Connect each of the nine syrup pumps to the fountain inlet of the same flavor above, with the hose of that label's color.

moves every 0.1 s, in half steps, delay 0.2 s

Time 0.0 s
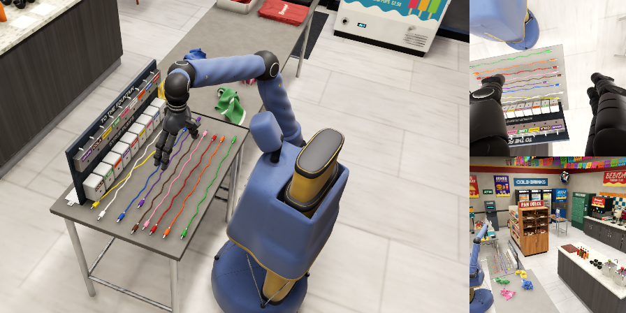C545 R476765520500600500444500417152t500408677i515590678m485590678e552738611

R501498499
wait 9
B498502501
B491507505
B482513510
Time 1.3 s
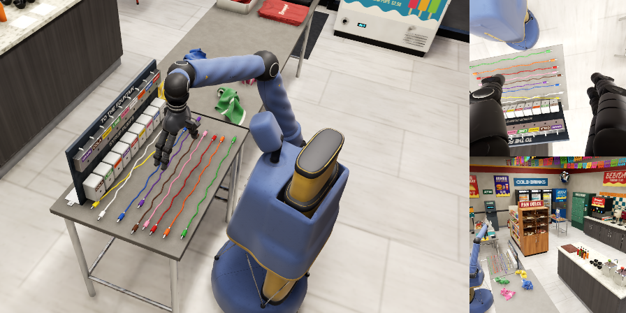C545 R476765520500600500444500417152t500408677i515590678m485590678e552738611

B474519516
B466525520
B459530524
B454533527
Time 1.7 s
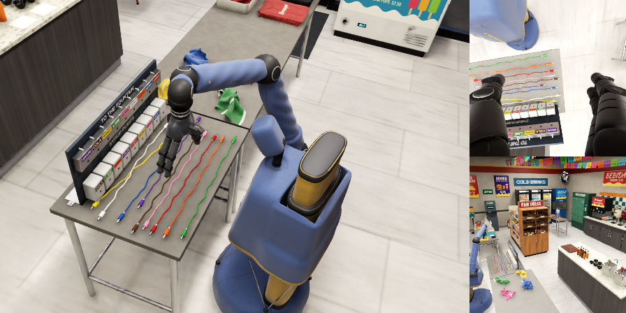C545 R482765506500600499447500415152t500408677i515590678m485590678e555738597

B449536530
B446538531
B445539531
B446539531
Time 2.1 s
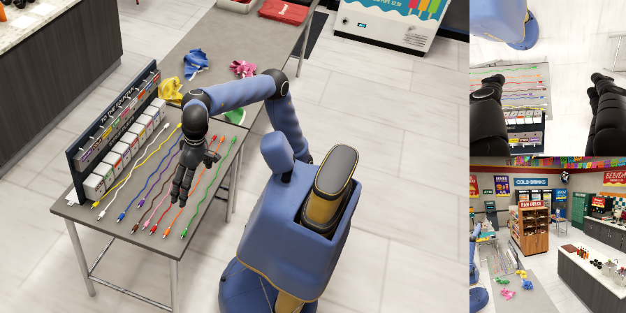C545 R497765474500600500454500411152t500408677i515590678m485590678e563738570

B448538531
B452535529
B456532526
B462527522
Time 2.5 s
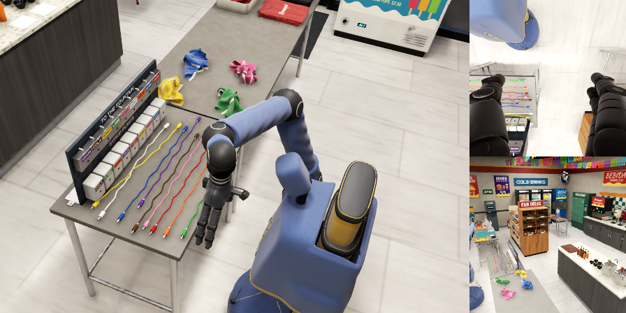C545 R516765439500600500463500407152t500408677i515590678m485590678e572738542

B469522517
B478516512
B487510508
hold
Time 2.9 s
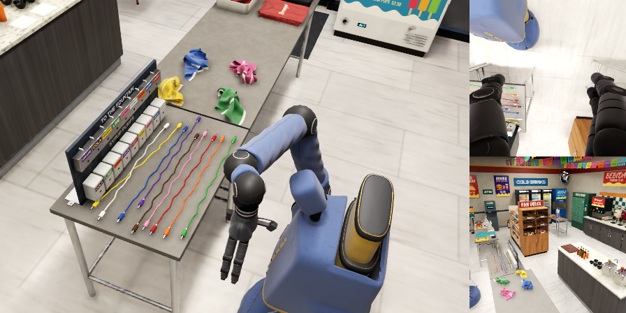C545 R531765418500600500468500405152t500408677i515590678m485590678e580738526

hold
hold
hold
hold
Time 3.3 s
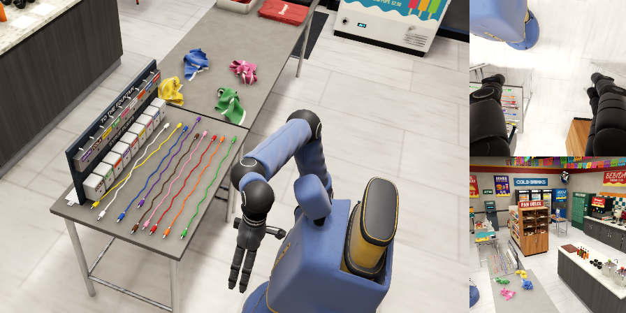C545 R533765416500600500469500405152t500408677i515590678m485590678e581738524

R504498498
R501494501
R501488501e497490500
R503480500e500480500
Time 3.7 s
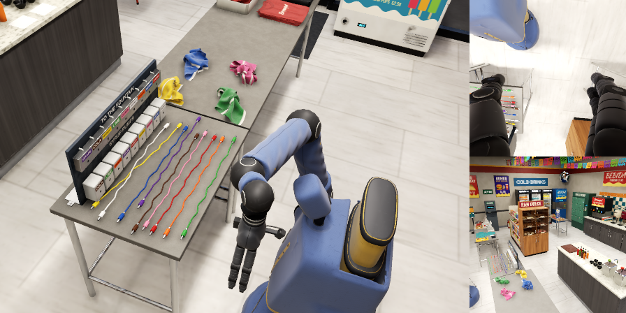C545 R533765415500600500469500405152t500408677i515590678m485590678e581738524

R504474498e500472500
R504470498e500470500
R501462499e500464500
R501456499e497460500
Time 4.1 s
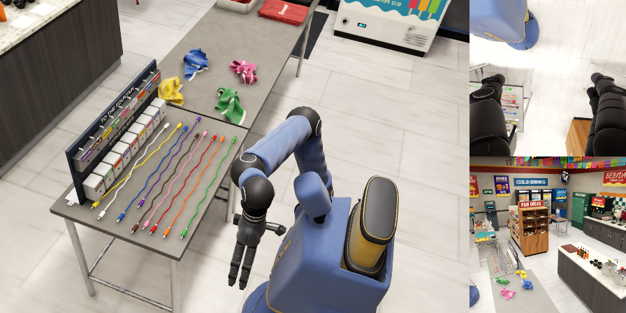C545 R533761416500600500469500405152t500408677i515590678m485590678e581732525

R503452500e494458500
R503446500e494460500
R503448500e496460499
R503454500e497460500
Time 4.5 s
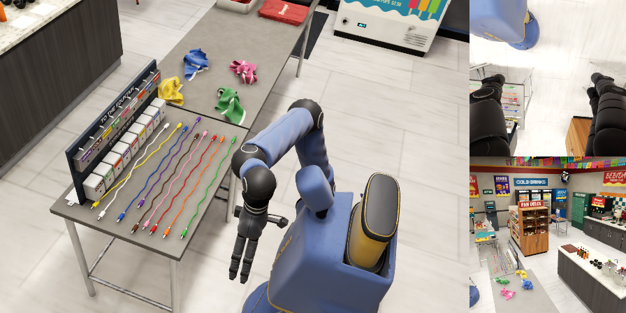C545 R533751416500600500469500405152t500408677i515590678m485590678e580724524

R503458500e500460500
R503460500e500460500
R503460500e499460501
R503458500e497460500
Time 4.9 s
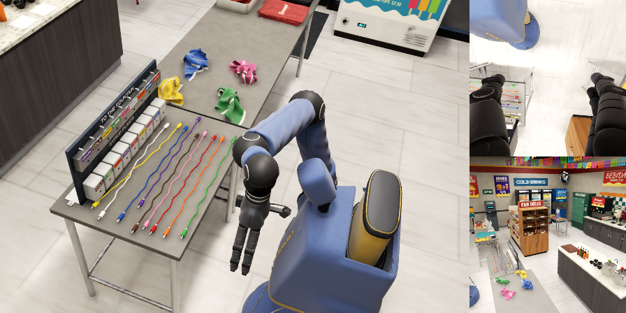C545 R533741416500600500469500405152t500408677i515590678m485590678e580715524

R503460500e500460500
R503462500e500460500
R503458500e497460500
R503456500e497458500
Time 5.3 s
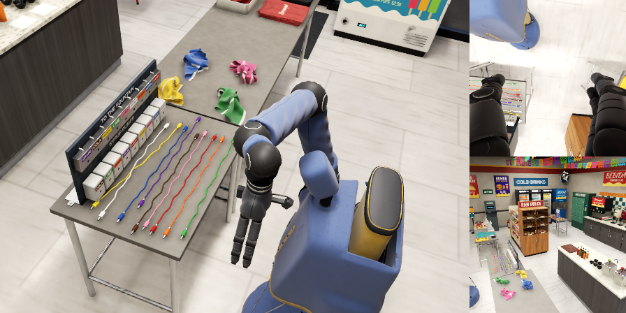C545 R533733416500600500469500405152t500408677i515590678m485590678e580706524

R504454498e499458499
R504456498e500458500
R503458500e500458500
R503460500e500458500
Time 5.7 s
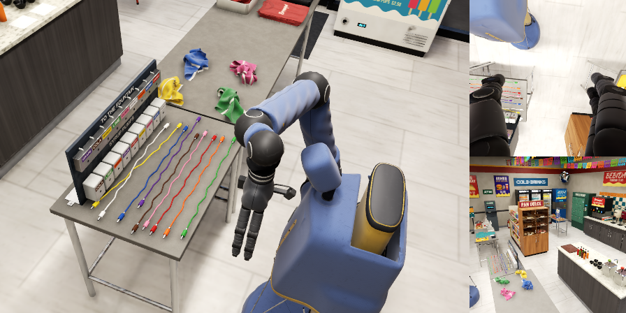C545 R533723416500600500469500405152t500408677i515590678m485590678e580697524

R503456500e497460500
R503456500e497460500
R501458499e499460499
R503458500e500458500
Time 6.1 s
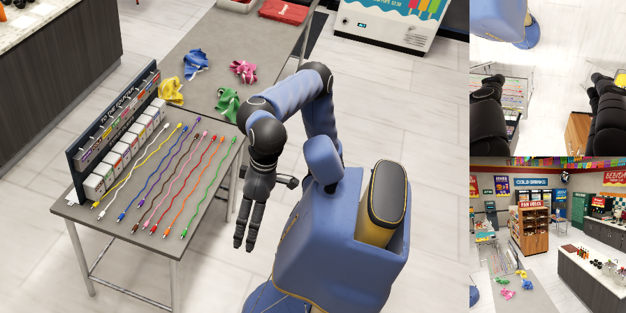C545 R533715416500600500469500405152t500408677i515590678m485590678e580688524

R504458498e500458500
R503456500e497458500
R503458500e499458501
R503456500e499458501
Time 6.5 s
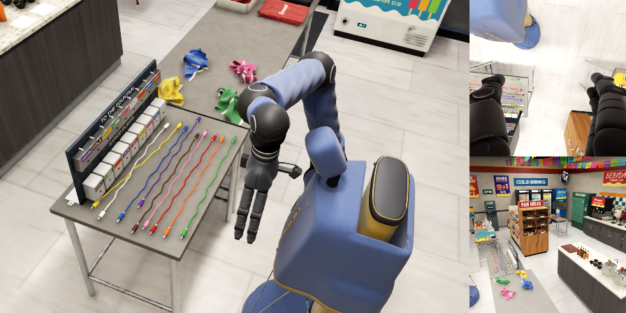C545 R533706415500600500469500405152t500408677i515590678m485590678e580679524

R504456498e500458500
R504456498e500458500
R503456500e497460500
R503456500e497460500
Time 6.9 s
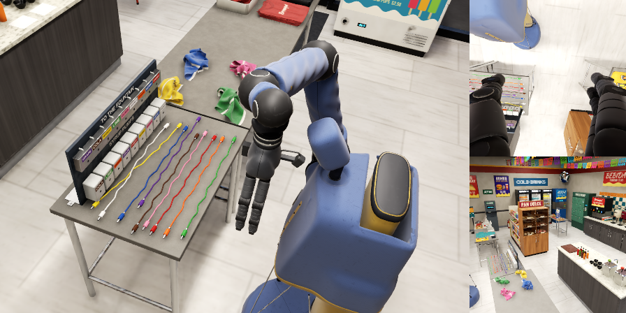C545 R533697415500600500469500405152t500408677i515590678m485590678e580670524

R503458500e497460500
R503458500e500460500
R503458500e500460500
R504458498e497460500
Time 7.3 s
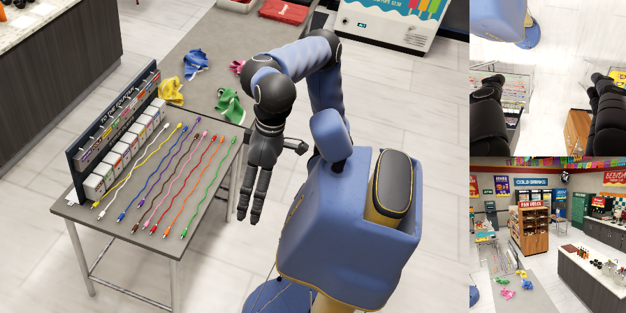C545 R533688416500600500469500405152t500408677i515590678m485590678e580661524

R504458498e497458500
R503458500e500458500
R503458500e500458500
R503456500e499458501
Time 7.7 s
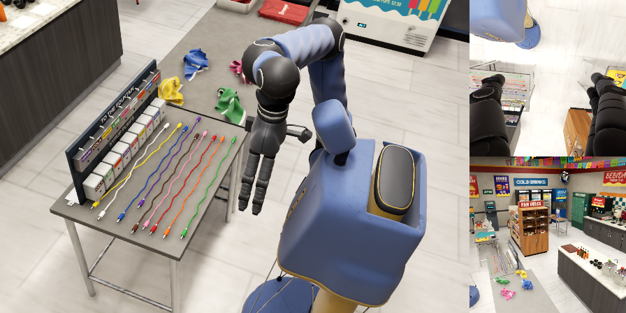C545 R533679415500600500469500405152t500408677i515590678m485590678e580652524

R503458500e499458501
R503462500e501458501
R504468498e504458501
R504474498e501466501
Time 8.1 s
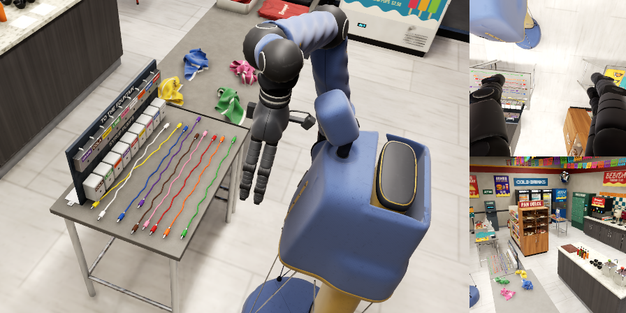C545 R533670416500600500469500405152t500408677i515590678m485590678e580643524

R503480500e499478501
R503488500e499490501
hold
hold
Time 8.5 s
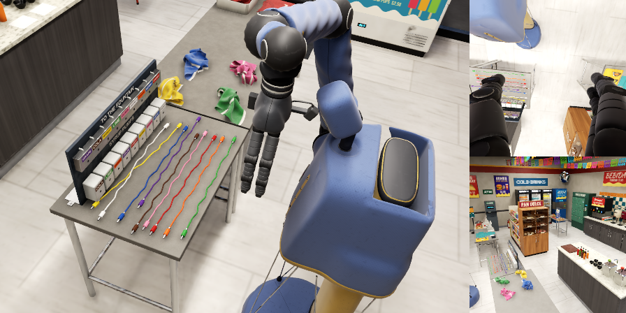C545 R533665415500600500469500405152t500408677i515590678m485590678e581638525

hold
R503492500
R503478500e497482500
R503462500e499464501
R504448498e497456500
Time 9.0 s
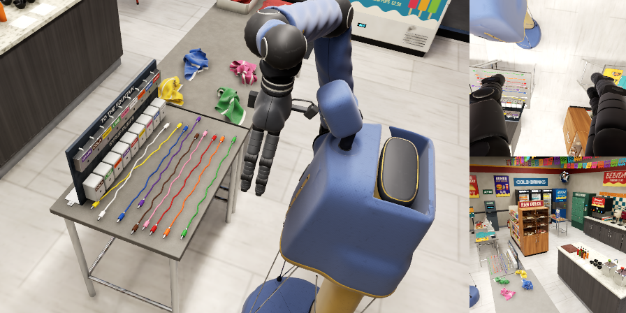C545 R533664416500600500469500405152t500408677i515590678m485590678e580637524

R504446498e493460499
R504450498e494460500
R503456500e499458501
R503456500e500458500
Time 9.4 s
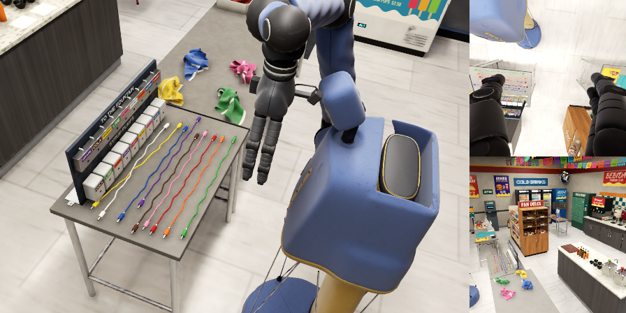C545 R533654415500600500469500405152t500408677i515590678m485590678e580627524

R504458498e500458500
R506470500e504456501
Re503472503
R503496500
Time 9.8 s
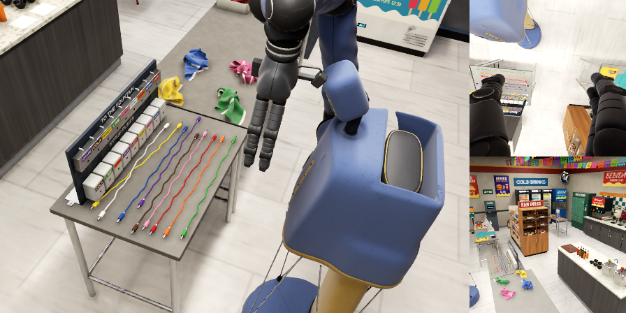C545 R533645415500600500469500405152t500408677i515590678m485590678e580618524

hold
hold
hold
hold
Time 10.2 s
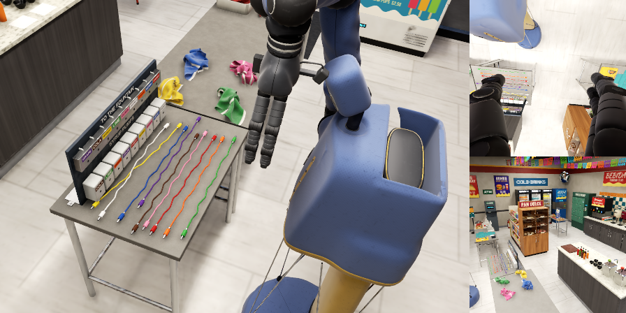C545 R533645416500600500469500405152t500408677i515590678m485590678e580617525

R506496500
R504496501500504500500
R503498503499508499500
R502498504499512499500
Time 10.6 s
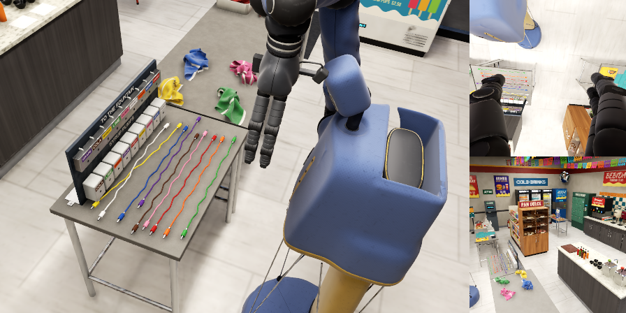C545 R533644416500600500469500405152t500408677i515590678m485590678e581617525

R500496508497516497500
R499496510497518497500
R499496510496522496500
R500496511496526496500
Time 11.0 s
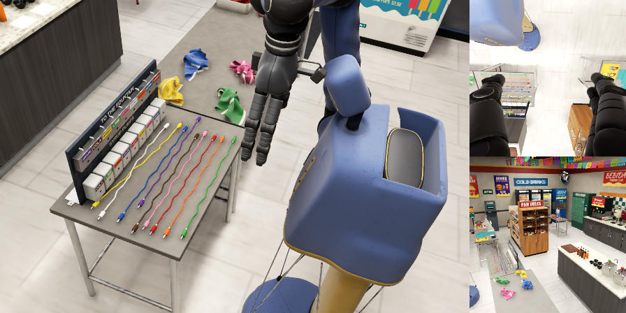C545 R532644417502600498460499409152t500408677i515590678m485590678e581616527

R498496514497530494500
R496498516496536493500
R493498516496540493500
R492498520496542493500e498496531
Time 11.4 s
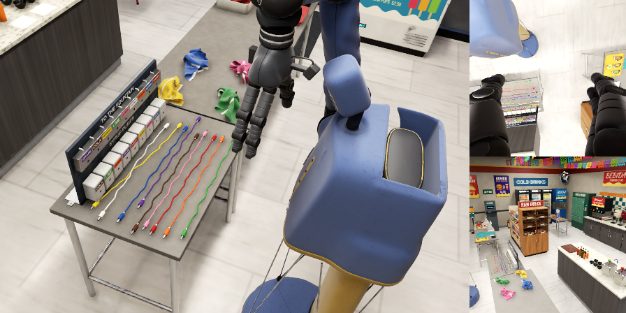C545 R531644420506600495441499419152t500408677i515590678m485590678e581615532

R491498521494544492500
R488498524494548492500
R485498524495552490500
R485498527494554489500
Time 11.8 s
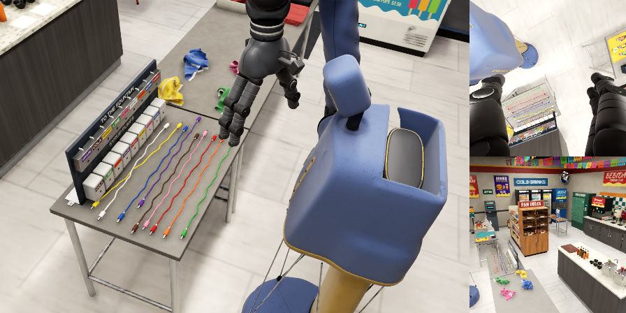C545 R529644424509599489418501442152t500408677i515590678m485590678e582614540

R481502529495558487500
R477502533495562487500
R474504533495564485500
R474504536495566485500
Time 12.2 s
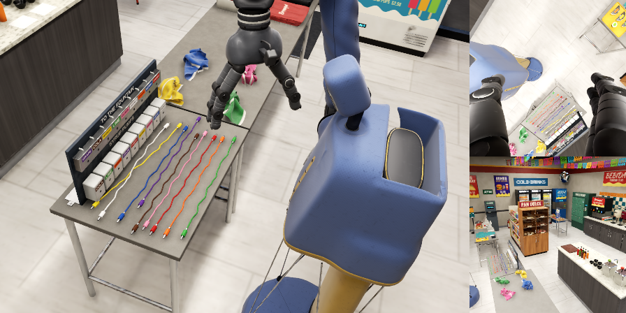C545 R524645430512597481402508481152t500408677i515590678m485590678e583612549

R470508540495568485500
R467508543497570483500
R465512546495572482500
R462516549497574480500
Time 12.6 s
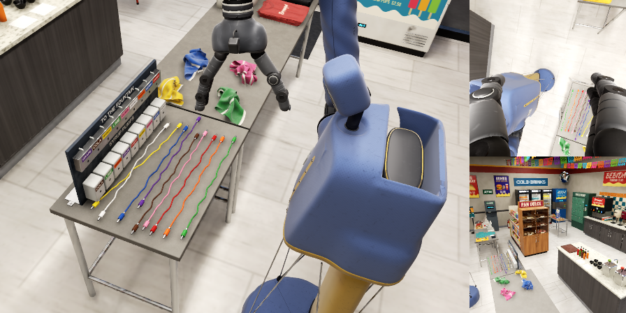C545 R517647439513595471407521530152t500408677i515590678m485590678e584612561

R461516553497574480500e510502556
R459520558497576480500e513502556
R459524561497578477500e514504558
R458526565495578476500e512506558
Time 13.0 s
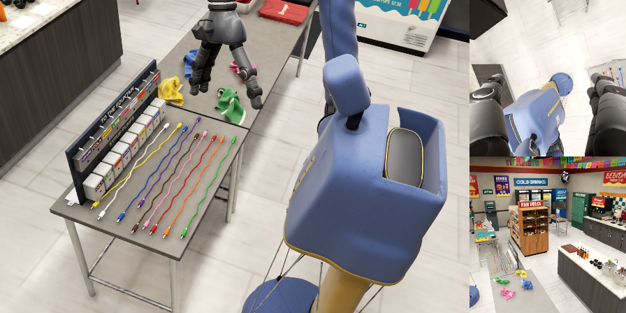C545 R508650450509592462442535573152t500408677i515590678m485590678e585613574

R455530571496580475500
R457534575496580475500
R458538579498580476500
R460540583498580476500
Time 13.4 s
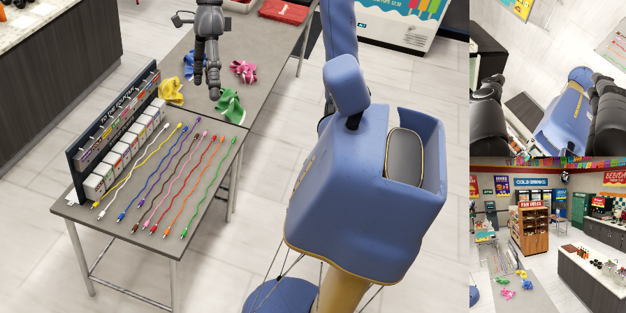C545 R498657466502590456500544590152t500408677i515590678m485590678e587615588

R463544586496580475500e519512556
R467550590496580475500
R470552593496580475500
R473554596498578476500
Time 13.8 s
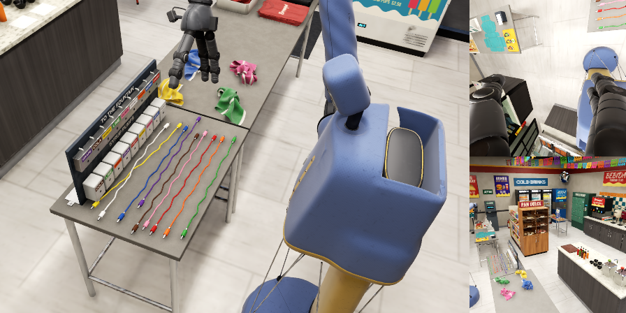C545 R489667485493589454559541570152t500408677i515590678m485590678e590618602

R476556598498576476500e520516549
R482558598498576476500e521516547
R487560598498576479500e520518549
R493562598498574479500e517520549
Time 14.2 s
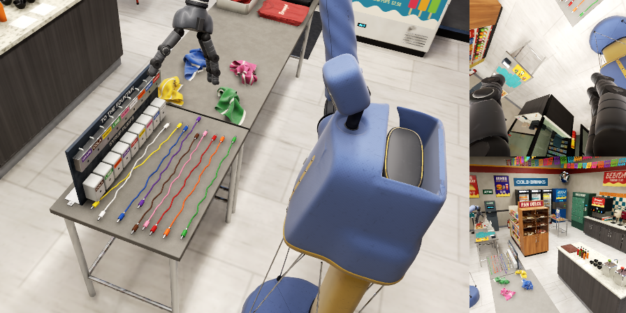C545 R482679507485589458594527522152t500408677i515590678m485590678e593623614

R496562598498572479500
R500562596499570480500
R506564596501566482500
R511562593500566483500
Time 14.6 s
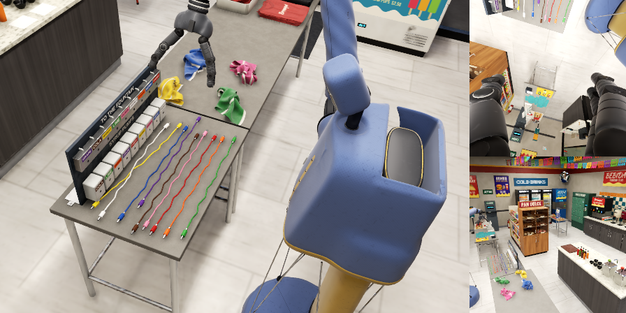C545 R480693529478591465594510468152t500408677i515590678m485590678e596628626

R514560590500564486500
R518558589502560486500
R522556584502558486500
R523554577503556489500
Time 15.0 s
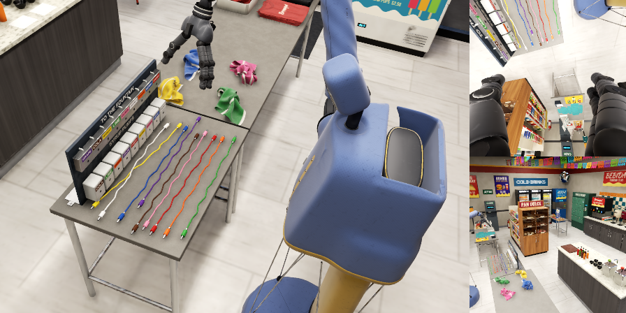C545 R482707551475594475568499427152t500408677i515590678m485590678e600634636

R526552574504554490500
R527550570504550490500
R529546566503546491500
R529542560503542494500
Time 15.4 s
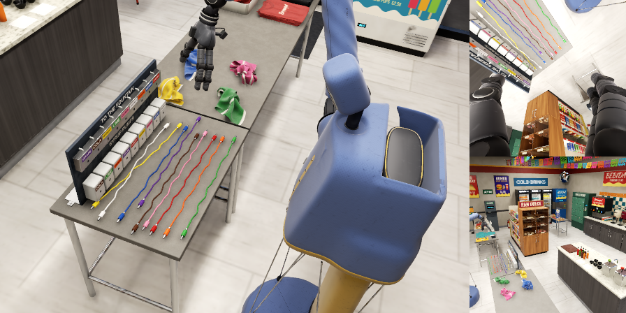C545 R487720569475596486533495406152t500408677i515590678m485590678e603638643

R529538557503540494500
R528536552504538493500e505522527
R528532546505534494500e502522524
R525528540504530496500
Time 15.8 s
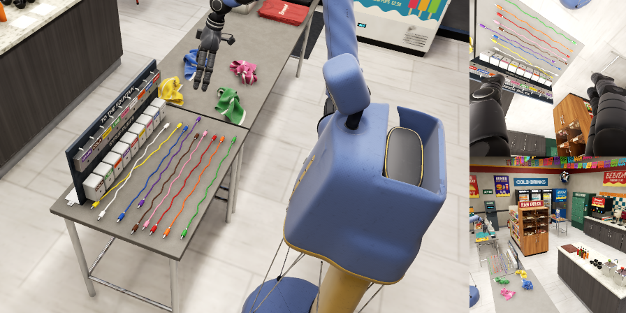C545 R492729584477597495501495400152t500408677i515590678m485590678e605643649

R524524536504526498500
R522522532504524498500
R521518528503522497500
R519514521503518497500
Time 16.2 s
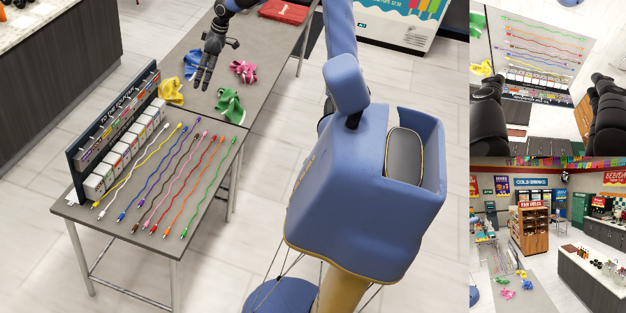C545 R497736593479598502479497402152t500408677i515590678m485590678e607647653

R515512517504512498500
R512508511503510500500
R509504505501508499500
R506500503
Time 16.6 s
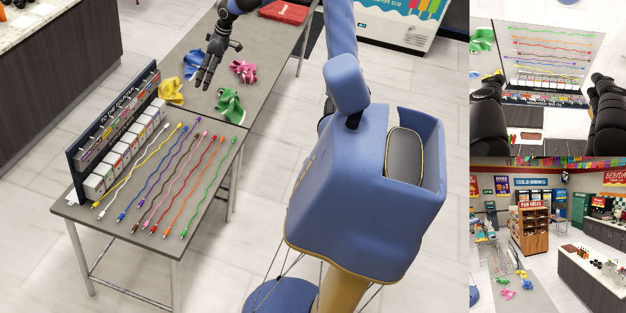C545 R501740599481598506467499405152t500408677i515590678m485590678e608648655

hold
hold
hold
hold
